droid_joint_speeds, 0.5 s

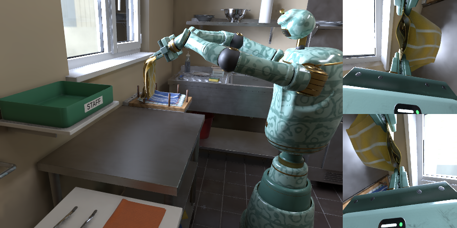R joints 119 8 -105 55 87 -54 -25, 755 -43 1262, 85 16 -50, 49 9 87, 3. L joints 109 12 -85 58 74 -65 -25, 754 60 1253, 85 -14 -50, -49 8 -87, 4. Torso joints 346. Base. Camera 344 1280 1413, 23 -91 -34, -97 -25 3

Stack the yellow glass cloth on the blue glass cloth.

[0.00, -0.01, 0.00, 0.00, 0.00, 0.00, 0.00, 1.00, 0.00, 0.01, 0.00, 0.01, 0.00, 0.00, 0.00, 0.97, 0.000, 0.067, -0.146, -0.001]
